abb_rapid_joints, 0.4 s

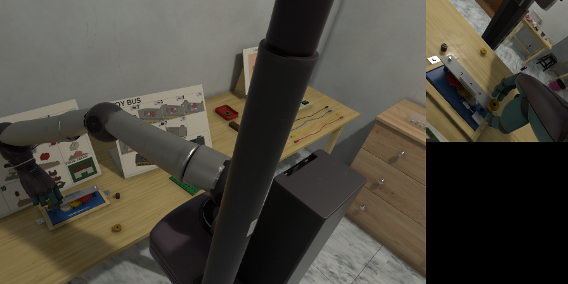R joints -23 87 24 29 -13 101 -161, 538 281 835, -1 1 -100, -97 -25 1, 33, tips 15 23 124, 24 71 125, 7 71 125, -10 41 66, -21 39 60. Torso joints 750. Base. Camera -192 380 1621, 53 -59 -61, -66 -74 14
MoveAbsJ [-22.7,87.1,24.3,29.3,-13.4,101.4,-160.8], vmax, fine, tool0;
g_MoveTo 33.3;
Set_thumb [14.8,22.7,124.2];
Set_index [23.9,71.4,125.0];
Set_middle [6.6,70.6,124.8];
Set_ring [-9.6,40.7,65.6];
Set_little [-21.0,39.3,59.7];
Set_torso [750.1];
Set_base [0.0,0.0,0.0];

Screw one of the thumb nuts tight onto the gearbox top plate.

MoveAbsJ [-22.0,86.1,24.3,31.5,-13.2,100.3,-160.1], vmax, fine, tool0;
g_MoveTo 21.1;
Set_thumb [14.9,28.2,124.1];
Set_index [23.9,65.4,125.0];
Set_middle [6.6,65.1,124.8];
Set_ring [-9.7,40.7,65.7];
Set_little [-21.0,38.3,59.6];
Set_base [0.0,0.1,0.0];
